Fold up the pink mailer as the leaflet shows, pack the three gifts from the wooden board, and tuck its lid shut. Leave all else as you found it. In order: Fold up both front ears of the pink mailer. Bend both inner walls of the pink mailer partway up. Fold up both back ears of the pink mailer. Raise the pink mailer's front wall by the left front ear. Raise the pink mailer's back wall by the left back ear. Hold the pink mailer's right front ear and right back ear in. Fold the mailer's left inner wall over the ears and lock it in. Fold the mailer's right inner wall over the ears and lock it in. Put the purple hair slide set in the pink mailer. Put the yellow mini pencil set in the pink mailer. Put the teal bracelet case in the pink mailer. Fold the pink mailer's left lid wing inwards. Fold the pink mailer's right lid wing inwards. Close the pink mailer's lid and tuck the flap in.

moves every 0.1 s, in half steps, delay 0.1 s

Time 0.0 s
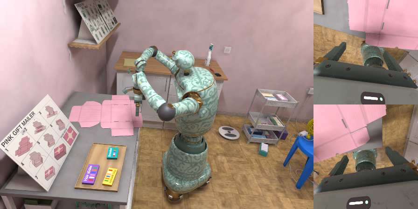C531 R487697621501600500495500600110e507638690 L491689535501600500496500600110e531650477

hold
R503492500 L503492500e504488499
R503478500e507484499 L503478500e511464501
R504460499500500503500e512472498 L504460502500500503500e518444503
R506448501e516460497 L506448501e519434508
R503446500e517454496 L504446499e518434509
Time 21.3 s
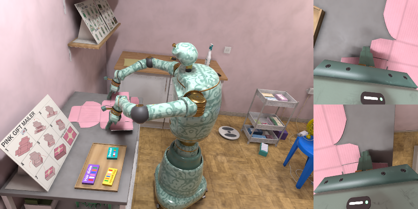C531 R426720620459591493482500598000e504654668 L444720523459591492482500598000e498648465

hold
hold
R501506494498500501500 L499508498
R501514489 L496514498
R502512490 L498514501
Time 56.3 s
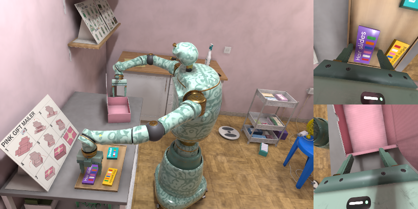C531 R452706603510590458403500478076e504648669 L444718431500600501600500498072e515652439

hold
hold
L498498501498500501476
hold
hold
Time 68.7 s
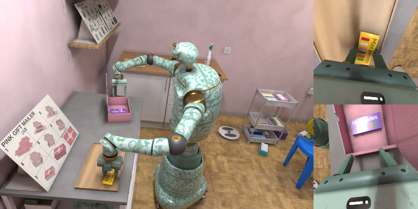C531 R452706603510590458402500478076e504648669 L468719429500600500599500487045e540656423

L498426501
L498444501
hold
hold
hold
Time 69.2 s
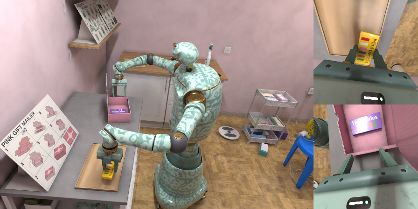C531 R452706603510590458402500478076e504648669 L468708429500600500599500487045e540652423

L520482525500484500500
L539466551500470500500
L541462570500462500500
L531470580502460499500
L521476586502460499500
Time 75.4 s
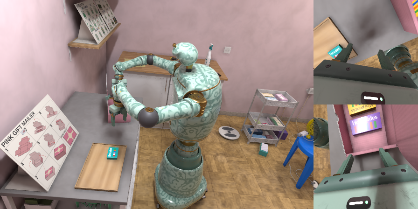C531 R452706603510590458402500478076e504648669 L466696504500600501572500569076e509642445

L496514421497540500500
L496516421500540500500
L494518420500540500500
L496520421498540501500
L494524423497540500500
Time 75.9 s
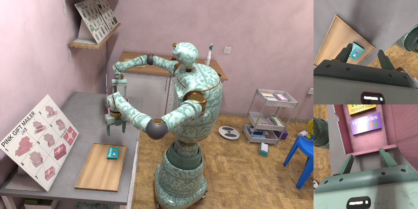C531 R452706603510590458402500478076e504648669 L465700485500600501591500542076e518647437

L492528427497540500500
L494538435499540498500
L494542448500536500500
L496530470500524500500
L497514487498510501500
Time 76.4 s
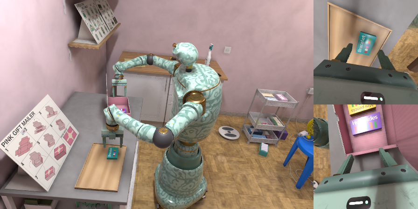C531 R452706603510590458402500478076e504648669 L464709469500600501600500509076e525653431

hold
hold
L500500500500500500500
hold
hold
L501524504500502500500
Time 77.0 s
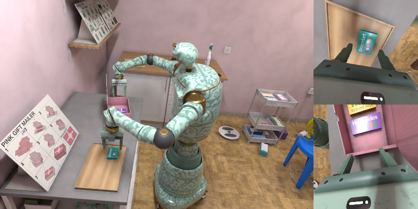C531 R452706603510590458402500478076e504648669 L464710468500600500600500506076e526655431

L503546507
L504554505
L501544502
L500528500
hold
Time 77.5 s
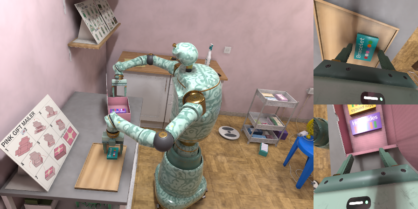C531 R452706603510590458402500478076e504648669 L464719469500600500600500505076e526659431

hold
L498498501500500500473
hold
hold
hold
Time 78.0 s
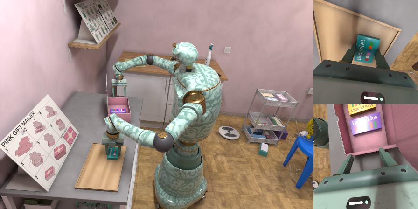C531 R452706603510590458402500478076e504648669 L464721469500600500600500505055e526660431

L500500500
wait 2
L498490501
L498476501
L500446500
L500426500
L498444501
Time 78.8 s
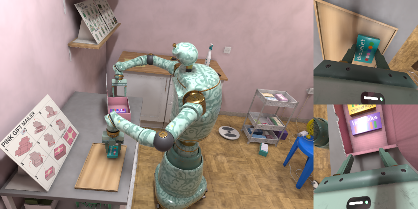C531 R452706603510590458402500478076e504648669 L464713468499600500600501505054e527655430

hold
hold
hold
L515482519500486500500
L530466540500470500500
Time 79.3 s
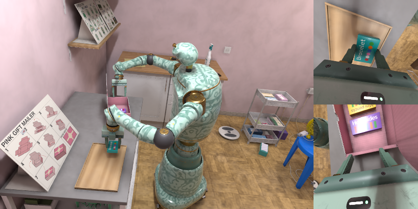C531 R452706603510590458402500478076e504648669 L464708469500600500600500505054e526654430

L532462556500462500500
L527468563502462499500
L521472568502462499500
L514476571502462499500
L509480572502462499500
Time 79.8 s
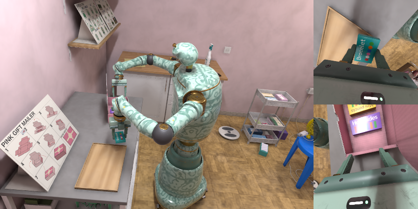C531 R452706603510590458402500478076e504648669 L472700482499600500593501535054e524648432

L506482575502462499500
L503484574500462500500
L502486576502462499500
L497488577502464499500
L495490576502464499500
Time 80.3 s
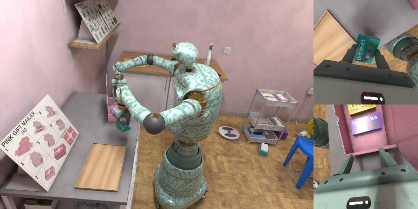C531 R452706603510590458402500478076e504648669 L473695503500600500573500568054e511640443

L493492575500462500500
L492492576501462502500
L489494576501462502500
L488494574503462500500e468490559
L488496574502462499500
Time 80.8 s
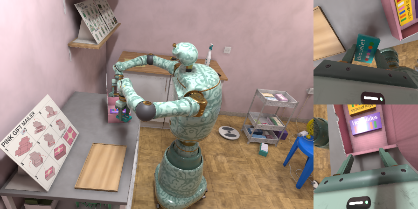C531 R452706603510590458402500478076e504648669 L472693521500600500549500587054e503635456

L486498575502464499500
L483500575501464502500
L482502573501462502500
L481504572501462502500
L478504572500464500500
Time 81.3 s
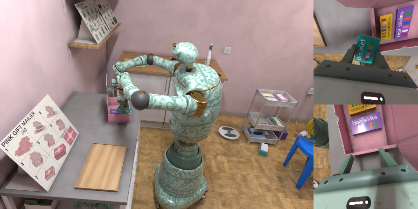C531 R452706603510590458402500478076e504648669 L468693540500600500517500599054e496632473

L475506571500464500500
L474510570501464502500
L473516568501468502500
L472522564503476500500
L470534555501486502500
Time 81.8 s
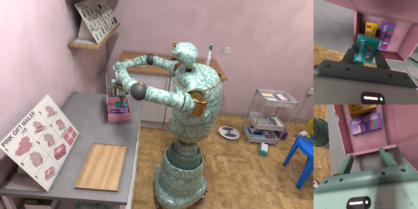C531 R452706603510590458402500478076e504648669 L462695558500600499484501599054e493632494

L470546542
L478558523
L484564505
L490566498
L495564497
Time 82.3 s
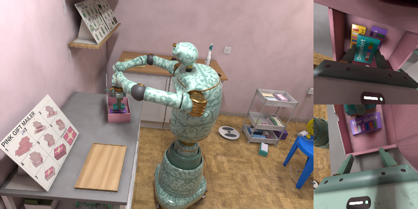C531 R452706603510590458402500478076e504648669 L456709567500600500478500598054e493643507

L499550498
L500530500500500500511
L500514500
hold
hold
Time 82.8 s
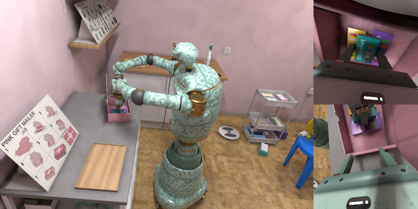C531 R452706603510590458402500478076e504648669 L456718567500600500478500598065e493648507

hold
hold
L498472501
L500446497
L507428487
L511428473501500502500
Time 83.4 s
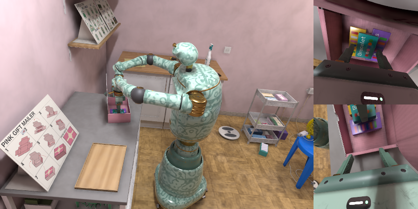C531 R452706603510590458402500478076e504648669 L456709566499600500478500598065e493642504

L513434456501502514500
L512442444503504529460
L511450434502504537460
L508458427503504539460
L504464422503506539475
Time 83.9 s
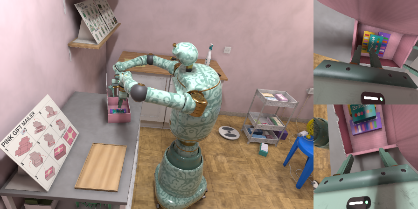C531 R452706603510590458402500478076e504648669 L459696554478598502481494598025e494630487

L499468422503506539500
L493472421503504539500
L483476421503504539500
L470482424503504539500
L456486433503504539500
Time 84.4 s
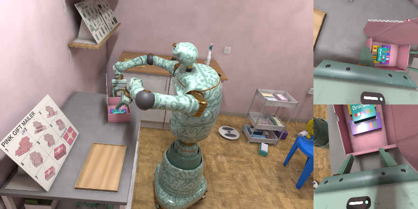C531 R452706603510590458402500478076e504648669 L456688531443581508491484598000e504627458

L438490452502504534500
L429492475501504527500
L447496501500502516500
L478498520501500507500
L503500526
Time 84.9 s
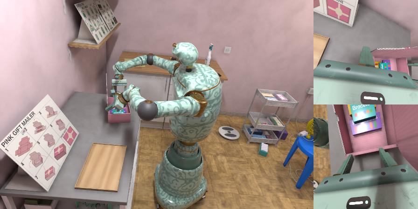C531 R452706603510590458402500478076e504648669 L444686526428568511497482598000e505633453

L515500522
L528502529
L537502540e487486528
L539504551
L534502558
